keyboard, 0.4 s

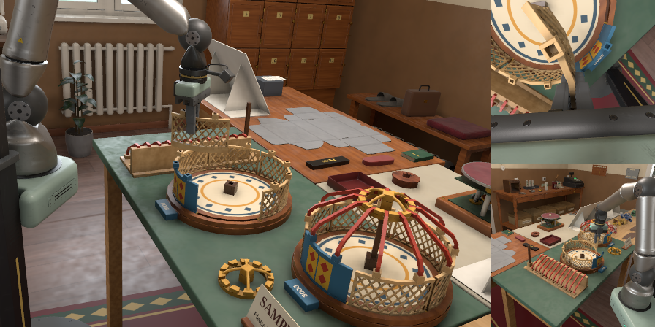R -93 399 1126, 3 100 0, -29 1 -96, 6. Base. Camera 596, 4 39 92, 100 -10 0

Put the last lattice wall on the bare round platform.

> d67 f10 s88 q7 x6
